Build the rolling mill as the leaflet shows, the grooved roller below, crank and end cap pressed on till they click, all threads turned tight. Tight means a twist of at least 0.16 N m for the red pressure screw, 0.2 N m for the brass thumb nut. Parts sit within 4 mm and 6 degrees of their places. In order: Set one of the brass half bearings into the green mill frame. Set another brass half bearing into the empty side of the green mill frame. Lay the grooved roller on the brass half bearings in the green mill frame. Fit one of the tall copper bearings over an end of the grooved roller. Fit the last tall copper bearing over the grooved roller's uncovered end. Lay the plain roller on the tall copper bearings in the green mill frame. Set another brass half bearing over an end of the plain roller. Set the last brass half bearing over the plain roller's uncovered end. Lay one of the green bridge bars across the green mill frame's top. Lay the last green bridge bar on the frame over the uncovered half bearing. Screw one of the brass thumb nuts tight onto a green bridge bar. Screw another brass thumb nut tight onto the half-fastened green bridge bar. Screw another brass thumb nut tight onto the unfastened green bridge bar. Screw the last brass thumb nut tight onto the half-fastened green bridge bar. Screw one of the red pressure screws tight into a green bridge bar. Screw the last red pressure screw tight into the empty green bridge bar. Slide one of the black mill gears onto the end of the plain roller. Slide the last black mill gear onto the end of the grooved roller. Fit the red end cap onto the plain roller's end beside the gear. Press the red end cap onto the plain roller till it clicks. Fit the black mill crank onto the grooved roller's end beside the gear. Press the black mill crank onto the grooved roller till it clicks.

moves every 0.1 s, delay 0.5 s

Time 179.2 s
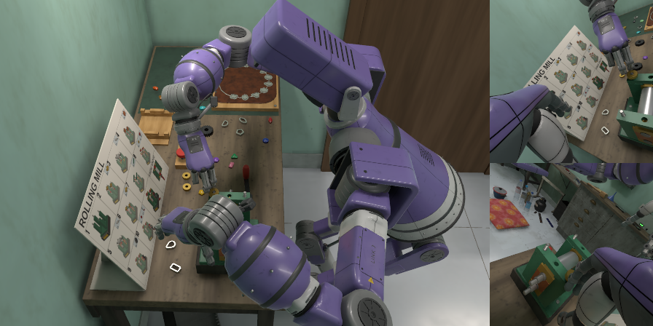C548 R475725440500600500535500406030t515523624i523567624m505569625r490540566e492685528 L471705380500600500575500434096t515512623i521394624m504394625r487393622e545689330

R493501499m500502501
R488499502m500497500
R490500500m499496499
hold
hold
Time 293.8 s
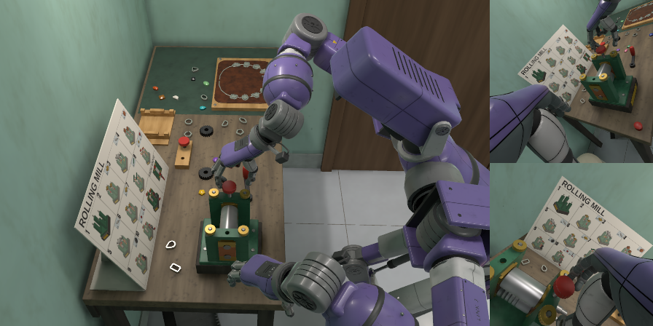C548 R495719436500600500400500503049t515518624i525587626m507578626r490541566e537664507 L509705353500600500575500434096t515512623i521394624m504394625r487393622e584688304

R471503474m501508502
R454504490m502512503e492509487
R471504512m501514504
R503501525
R516499532m500499500
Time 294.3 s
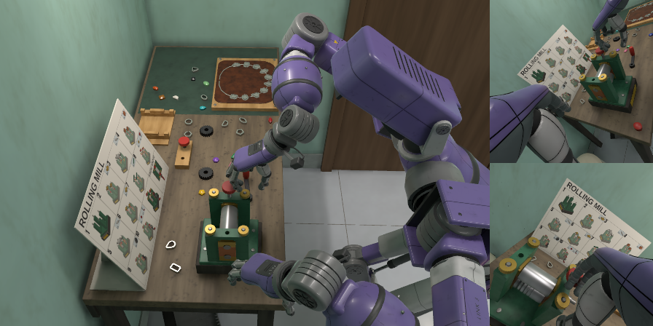C548 R502718428500600500400500504037t515518624i523572625m505567623r490541566e537662504 L509705354500600500575500434096t515512623i521394624m504394625r487393622e584688304

R513499533m499496499
R525501524i498493499m499491498e513497525
R539501510i497486499e510491512
R528501489i498483499m500499500
R502500475i500488499
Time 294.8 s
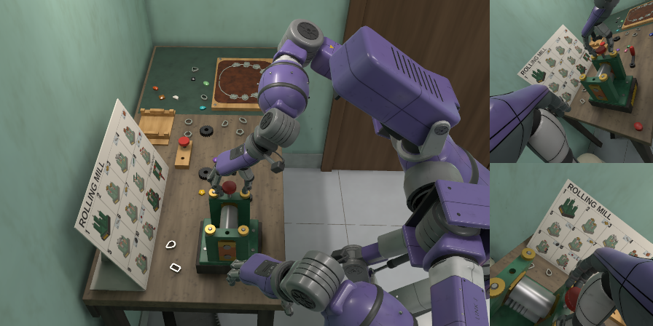C548 R493719429500600500400500503047t515518624i525578626m507584627r490541566e535664501 L509705354500600500575500434096t515512623i521394624m504394625r487393622e584688304

R490501468i501500500
R488501467i501504501
R471503474m501507502
R452504488m502511503e491509483
R460504500m501515503
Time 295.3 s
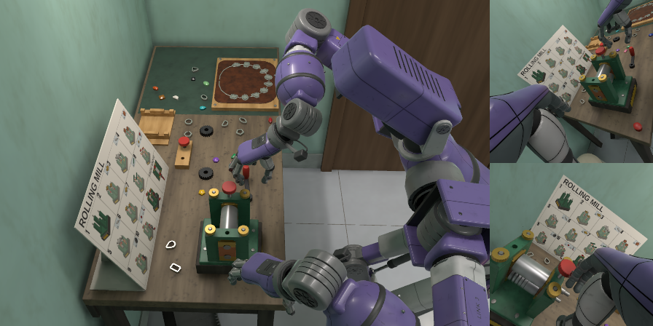C548 R504719434500600500400500503041t515518624i523573625m506576625r490541566e539662510 L509705354500600500575500434096t515512623i521394624m504394625r487393622e584688304

hold
R502499507m500500499
R506500512m500497500
R503500511m500496500
hold
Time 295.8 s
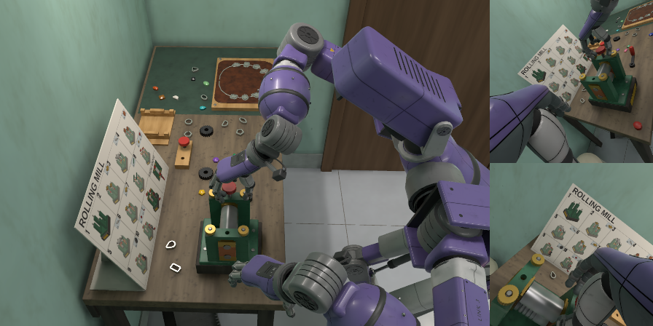C548 R489719423501600500400501504042t515518624i524576626m506575625r490541566e533664496 L509705353500600500575500434096t515512623i521394624m504394625r487393622e584688304

R500500501
hold
R502500501
R509500507
R515500514
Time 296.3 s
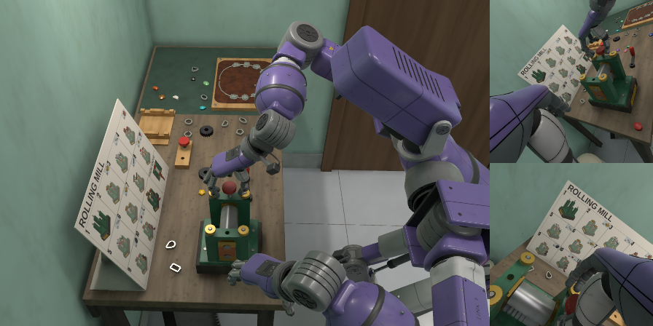C548 R489720427500600500400500503043t515518624i524576626m507576625r490541566e534665499 L509705354500600500575500434096t515512623i521394624m504394625r487393622e584688304

R513500522
R512501527e512498526
R527501521i498492499m499493499e512496522
R540501507i498488499m499498500e508494510
R526501488i500485499m499500500e499494492
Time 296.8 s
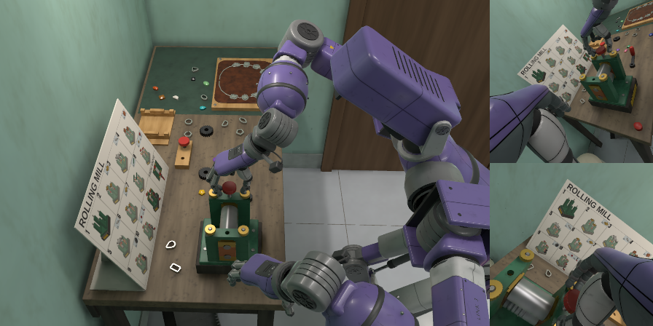C548 R491719428500600500400500503044t515518624i524576626m507579626r490541566e534665501 L509705353500600500575500434096t515512623i521394624m504394625r487393622e584688304

R500500476i500494499m500501500
R490501468i500501500
R489501467
R471502474i501504501m501507502
R452503488m502512503e492507484
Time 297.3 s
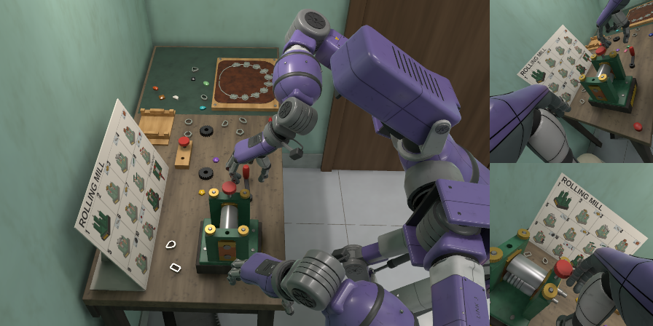C548 R504720437500600499400500503042t515518624i523576625m506575625r490541566e539663511 L509705354500600500575500434096t515512623i521394624m504394625r487393622e584688304

R460504499m502514503e495507493
Rm501507501
R501499507m500499500
R507499514m499497500
R511500516
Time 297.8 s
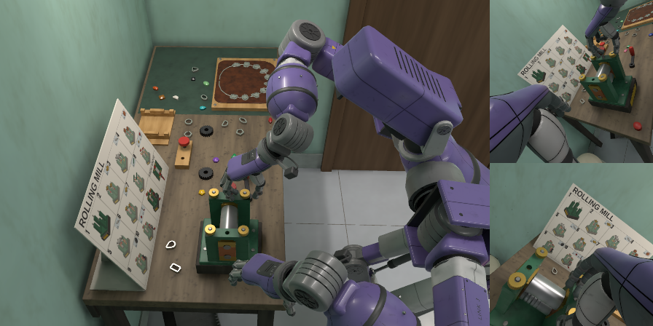C548 R495719422500600500400500503038t515518624i524575625m506567623r490541566e534663497 L509705353500600500575500434096t515512623i521394624m504394625r487393622e584688304

R514500516
R512500522
R512501529m500496499e513498528
R526501524m500494498
R539501510i497489499m500498499
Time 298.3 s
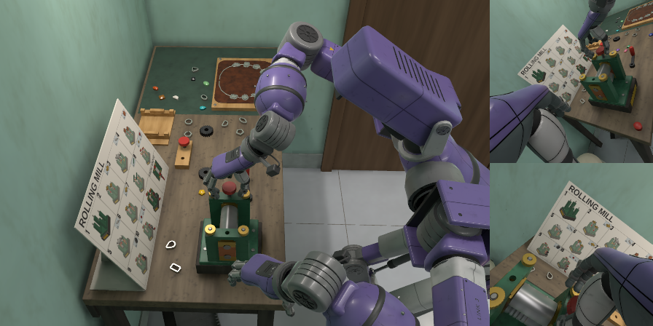C548 R490720427500600500400500503043t515518624i524576626m507577626r490541566e534665498 L509705353500600500575500434096t515512623i521394624m504394625r487393622e584688304

R528501493i499486499
R507500483
R494501479i501500500
R494500477i500503500
R496500475m501502501e492496475
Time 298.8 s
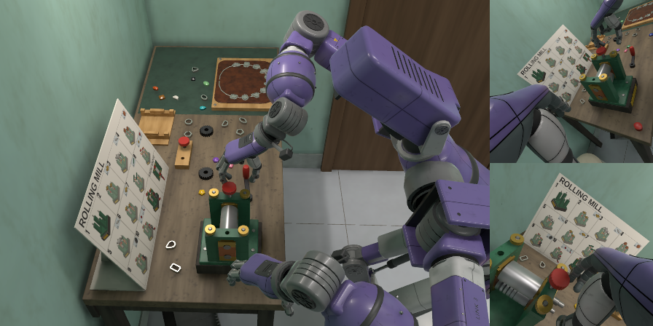C548 R499720438500600500400500504047t515518624i523584626m507576625r490541566e539664510 L509705354500600500575500434096t515512623i521394624m504394625r487393622e584688304

R491502473i500503501
R472502481m502509503
R456503493m501510503
R463502501m500508502
R483500502m500501500
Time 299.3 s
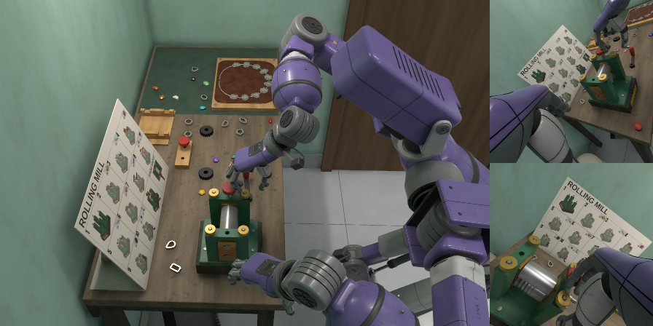C548 R502719429500600500400500504039t515518624i523574625m505570623r490541566e537663504 L509705354500600500575500434096t515512623i521394624m504394625r487393622e584688304

R499499507m499498499
R505500514m499497499e506496515
R510501517
R514500516
R513499522
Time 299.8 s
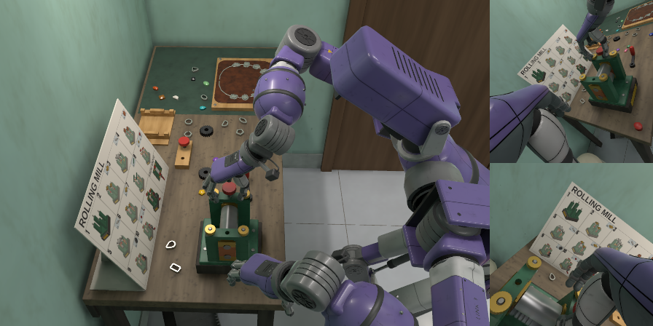C548 R488720423501600500400501503044t515518624i523576626m507579626r490541566e533665495 L509705354500600500575500434096t515512623i521394624m504394625r487393622e584688304

R512500529m500496499
R526501524i499494499m500494499
R539501511i498488499e510493513
R528501493i499485499m500499500
R506500483i500493499m500501500
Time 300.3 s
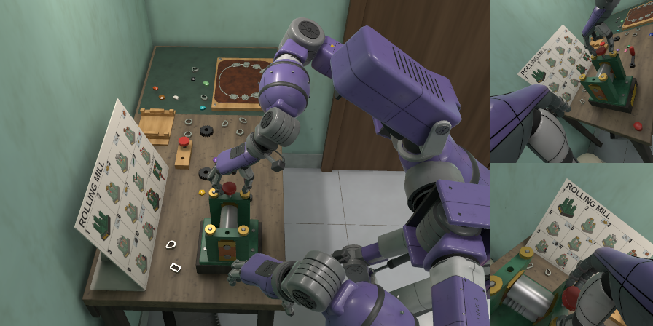C548 R492720430500600500400500503046t515518624i524578626m506581626r490541566e535664502 L509705353500600500575500434096t515512623i521394624m504394625r487393622e584688304

R494500478i500501500
R494501478
R496501475
R491502471i501505501
R472503478i501502500m503507502e491505480
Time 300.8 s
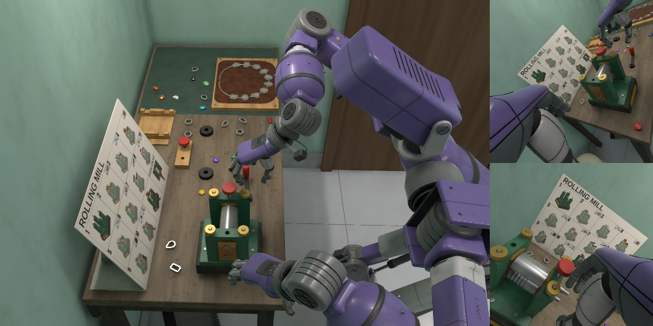C548 R504720436500600499400500503041t515518624i523574625m506575625r490541566e540663511 L509705354500600500575500434096t515512623i521394624m504394625r487393622e584689304

R456503492m502509503e493507487
R465502502m501508503
Rm500501500
Rm499498499
hold
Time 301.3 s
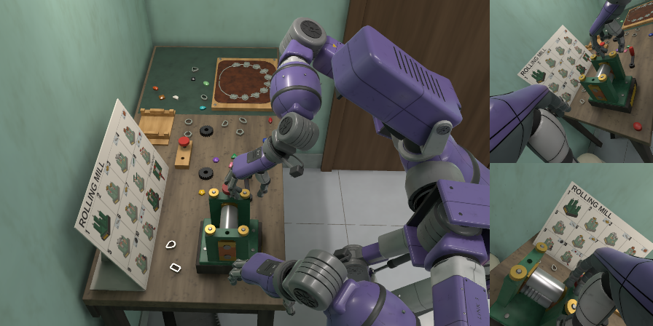C548 R501719425500600500400500504039t515518624i523575625m505570623r490541566e535662499 L509705354500600500575500434096t515512623i521394624m504394625r487393622e584688304

R499500501
R500500509
R501500516500500501500t500502500i500498500m500498500
R502501518500500502500t500508500i500492500m500492500
R502501515500500503500t500511500i500488500m500488500
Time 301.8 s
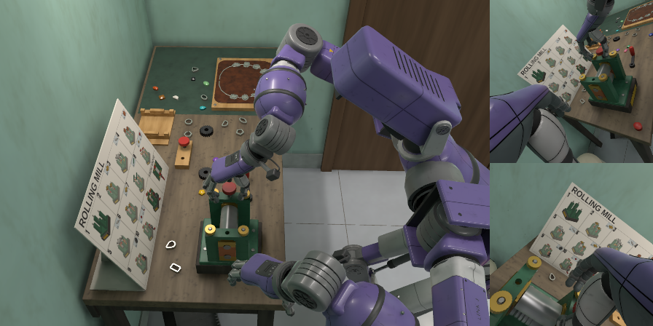C548 R489720423500600500400501503043t515518624i524576625m506577625r490541566e533664496 L509705353500600500575500434096t515512623i521394624m504394625r487393622e584688304

R502501509500500503500t500504500i500495500m500495500
Rt501507498i499499499m500497498r500500499
Rt501520494i498494498m500491496r500500497
Rt502531488i498486496m499485493
R500500501500501500500i498486496r500500497
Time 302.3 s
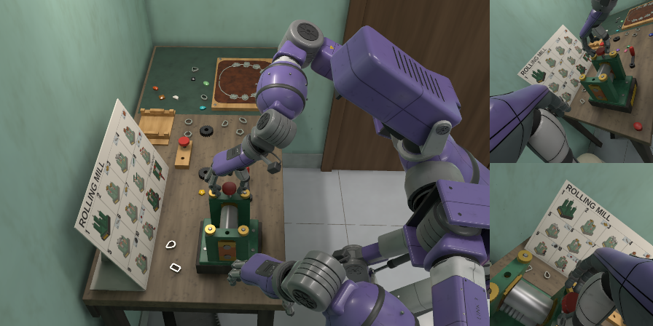C548 R489720429498600500400498503034t515523624i524571625m506572625r490541566e534665501 L509705354500600500575500434096t515512623i521394624m504394625r487393622e584688304

R499500501500508500500t501531488i498484495m499483493r500500497
R499500501501516500500m500483494
R499500501501521499500r500500497e496493479
R499500501500521500500
R499500502500521500500t506531488i497486496m499482493r500501497
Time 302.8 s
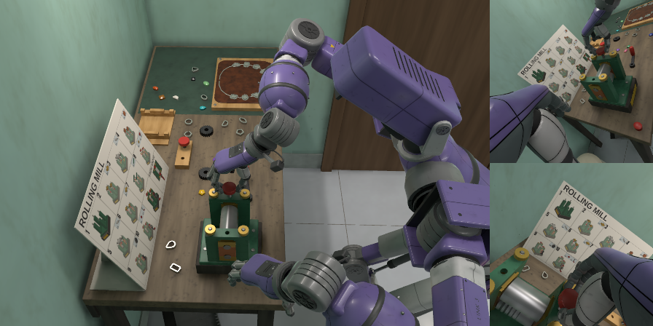C548 R490720430496600500400496503027t516527623i524568625m506570625r490541563e535665503 L509705353500600500575500434096t515512623i521394624m504394625r487393622e584688304

R500500502501520500500
R500500503501516500500
R500500503501512500500t509531488r500501498
R500500501500499500500
hold
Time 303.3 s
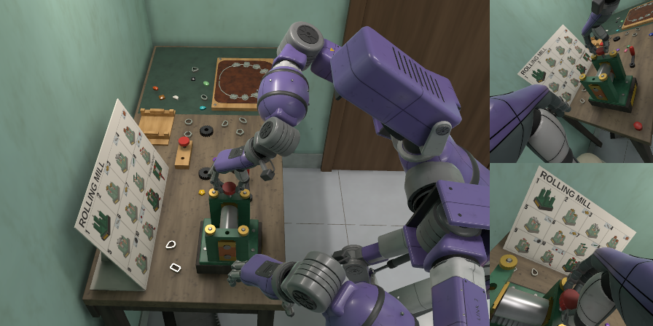C548 R490720429496600500405497531026t511527623i524566624m507570625r490541559e534663496 L509705353500600500575500434096t515512623i521394624m504394625r487393622e584688304

hold
hold
Rt509531488r500501500
Rt508526491i498489497m499485495
Rt503510498i499496499m500494499r499500500
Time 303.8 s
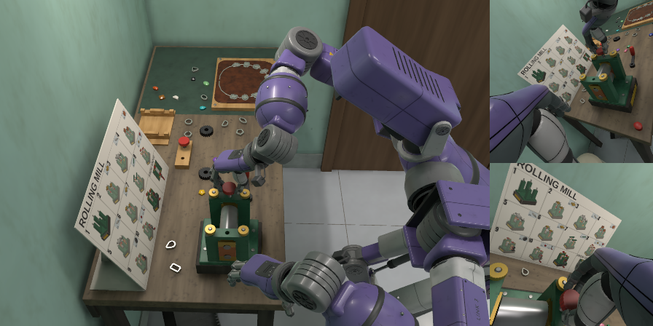C548 R489720429497600501411496545026t511527623i524566625m507570625r490542556e532663490 L509705353500600500575500434096t515512623i521394624m504394625r487393622e584688304

Rt500499500i500501500m500501500r500499500
Rt500499500i500501500
Rt500499500i500502500m500502500
R501500500t500499500i500502500m500502500
Rt501495500i500505500m500505500r500500501
Rt502491500i499509500m500506500r500499505
Rt503493500m500503500r500498507
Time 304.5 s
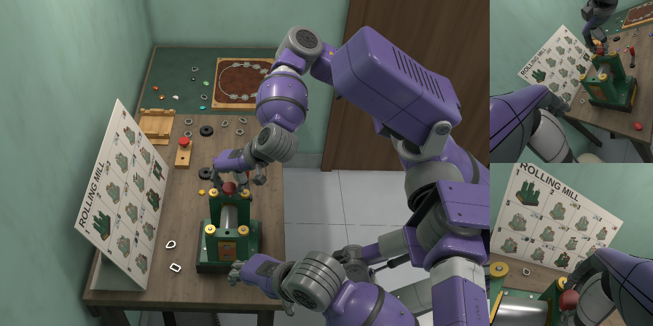C548 R489720429497600501410496543029t511525624i524568625m506572625r490543556e532663491 L509705353500600500575500434096t515512623i521394624m504394625r487393622e584688304

Ri500503500r500498506
R500499500m500499500r500499505
R499489500
R499479502r500500502
R495480510
R490489521r500500501
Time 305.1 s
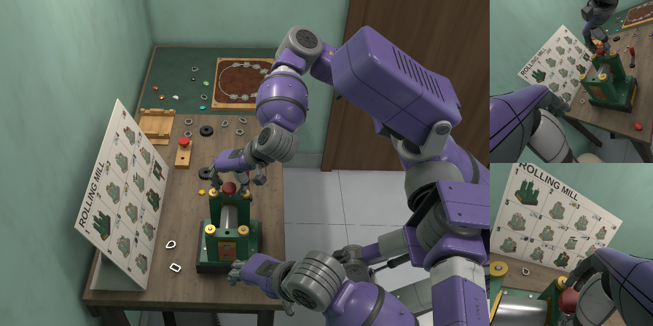C548 R490720430497600501410496543045t513517624i524577625m506578625r490541560e532663491 L509705354500600500575500434096t515512623i521394624m504394625r487393622e584688304

R483501536e507502529
R477510549e509508538
R473518557500499499500e510515542
R471523561e511520542
R470526562e512520538
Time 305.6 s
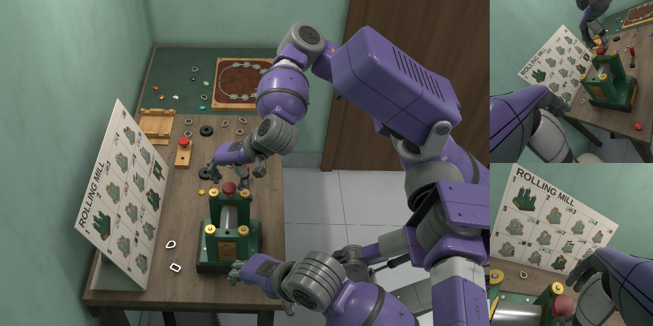C548 R489715430497600501410496543046t515516624i524577625m506577625r490540565e534661492 L509705353500600500575500434096t515512623i521394624m504394625r487393622e584688304

R470528562500500500500e512522534
R471530561500500499500e512521529
R471531560
R472533559
R473534557500499500500
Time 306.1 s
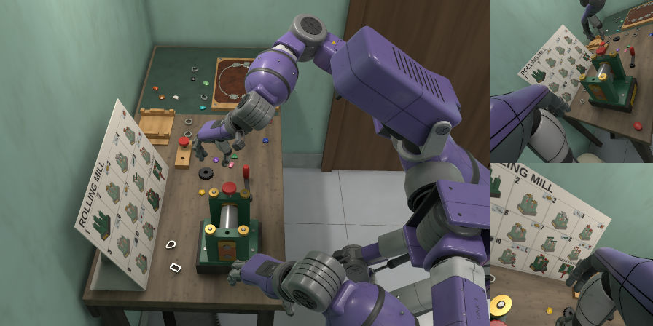C548 R479718452498600501410497543046t515516624i524577625m506577625r490540566e538666511 L509705354500600500575500434096t515512623i521394624m504394625r487393622e584688304

R473537556e503521509
R475537551499500500500
R480535540
R486531528500500500500
R493518512
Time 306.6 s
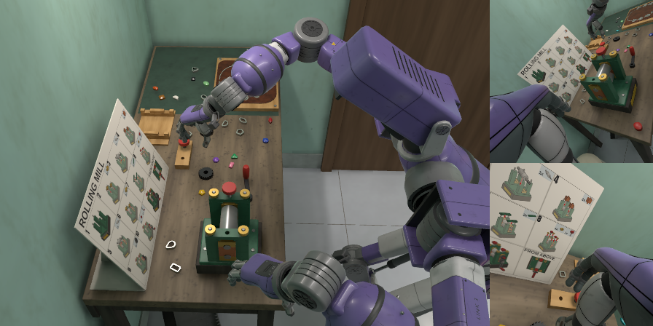C548 R464734484499600501409499542046t515516624i524577625m506577625r490540566e543678525 L509705354500600500575500434096t515512623i521394624m504394625r487393622e584688304

R497508504
hold
hold
hold
hold
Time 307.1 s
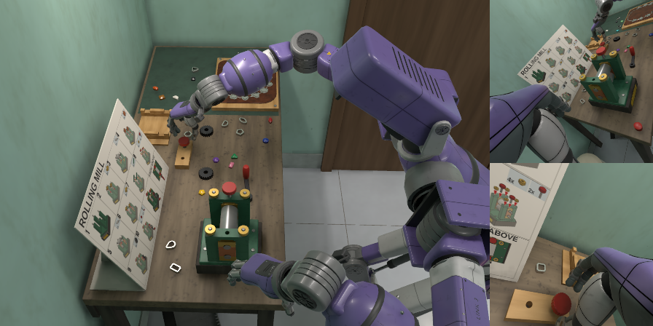C548 R451753511501600500409501542046t515516624i524577625m506577625r490540566e543689526 L509705354500600500575500434096t515512623i521394624m504394625r487393622e584688304

R500499499
hold
hold
R500500499
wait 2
R499501500
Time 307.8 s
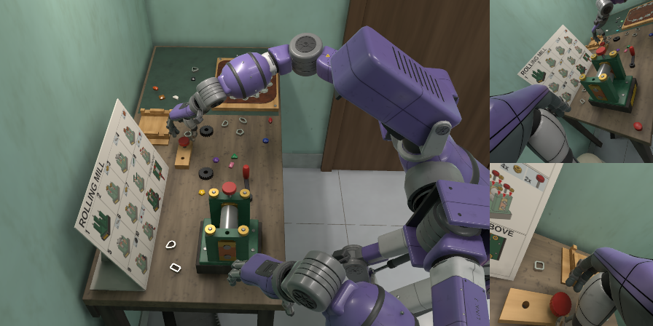C548 R451755512500600500409500542046t515516624i524577625m506577625r490540566e543690526 L509705354500600500575500434096t515512623i521394624m504394625r487393622e584688304

R498503500
R498505499500499501500
R499506499
R500506500
R500506501
R500506500
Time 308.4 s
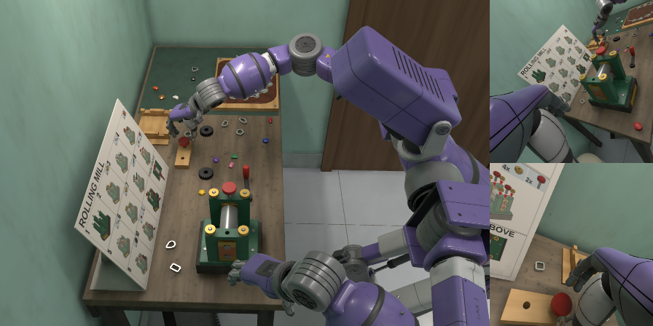C548 R450756512500600500409500542046t515516624i524577625m506577625r490540566e542690526 L509705354500600500575500434096t515512623i521394624m504394625r487393622e584688304

R500506500
R500506500
R500504500
hold
hold
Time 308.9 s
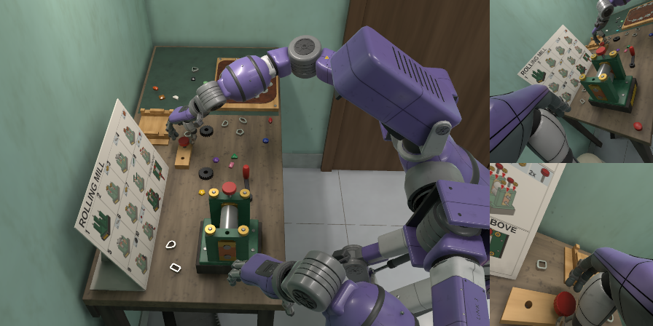C548 R450759512500600500409499541046t515516624i524577625m506577625r490540566e542692525 L509705354500600500575500434096t515512623i521394624m504394625r487393622e584688304

R500501500t500503500i500497500m500496500
Rt500509501i500492501m500491500
Rt500511501i500488501m500488500
Rt500510500i500495500m500494500
Rt500501499i499497499m500499499
Rt501507498i499496499m500497498r500500499
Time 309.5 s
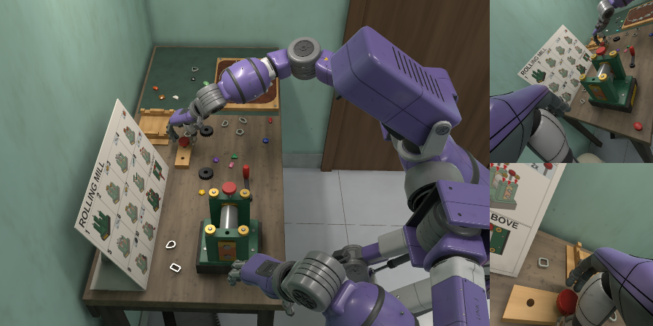C548 R450760512499600500409499541046t515516624i524577625m506577625r490540566e542693525 L509705354500600500575500434096t515512623i521394624m504394625r487393622e584688304

Rt501512497i499493498m500493497r500500497
Rt502516496i499492498m500492497
Rt501511498i499495499m500495499r500500497
Rr500500497
hold
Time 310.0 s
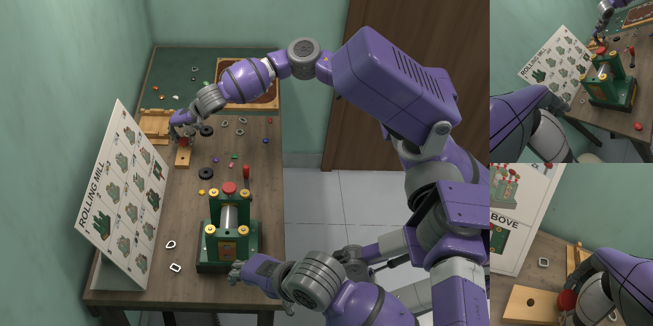C548 R450761512499600500409499541031t515523625i524569626m506569626r490540566e542693525 L509705354500600500575500434096t515512623i521394624m504394625r487393622e584688304

Rr500500497
hold
R500496500m499494498r500501497
R500484500e501489501
R500471498
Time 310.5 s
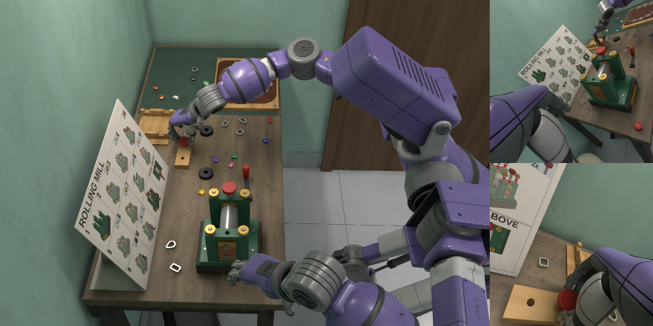C548 R450761512499600500409499541029t515524624i524568626m507568625r490540561e542693525 L509705354500600500575500434096t515512623i521394624m504394625r487393622e584688304

R503461491500498500500r500501499
R507457482500495499500
R512454467500492500500
R516455454500491500500i500494498r500501499e504475499
R519458445500489500500t500510498i500494499e501475495
